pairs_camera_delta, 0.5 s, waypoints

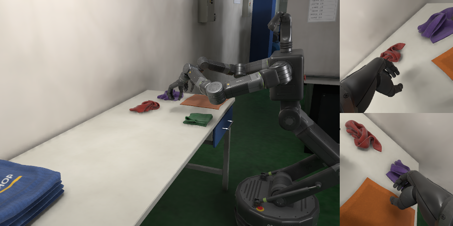R 134 -167 2027, 3 94 33, -91 -11 40, 26, tips 15 27 124, 21 68 125, 4 68 125, -12 68 121, -28 70 109. L 41 -97 1828, 3 94 33, 91 11 -40, 26, tips 15 -26 124, 21 -67 125, 4 -67 125, -12 -68 122, -28 -70 109. Base. Camera 1405, -3 -94 -33

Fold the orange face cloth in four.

R: position x=+1 y=+0 z=+1 rotation rx=-0.1 ry=+0.0 rz=+0.0 grip=-1 thumb thumb_x=+0 thumb_y=+0 thumb_z=+0 index index_x=+0 index_y=+0 index_z=+0 middle middle_x=+0 middle_y=+0 middle_z=+0 ring ring_x=+0 ring_y=+0 ring_z=+0 little little_x=+0 little_y=+0 little_z=+0 | L: position x=+1 y=-1 z=+2 grip=+1 thumb thumb_x=+0 thumb_y=+0 thumb_z=+0 index index_x=+0 index_y=+0 index_z=+0 middle middle_x=+0 middle_y=+0 middle_z=+0 ring ring_x=+0 ring_y=+1 ring_z=+0 little little_x=+0 little_y=+0 little_z=+0 | base forward=+0 left=-115 turn_left=-0.2
